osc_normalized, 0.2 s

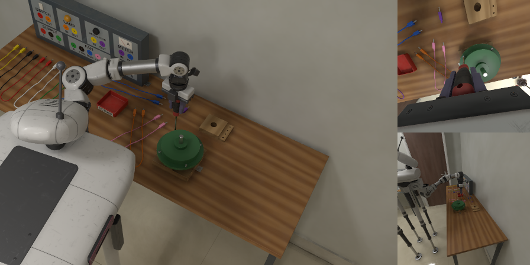R 674 -169 220, 0 0 -100, -22 -98 0, 32. Base. Camera -461 -525 1569, 61 14 -78, 32 -94 8

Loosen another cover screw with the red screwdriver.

[-0.001, 0.001, -0.005, -0.002, 0.001, -0.638, 1.00, 0.000, 0.000, 0.000]
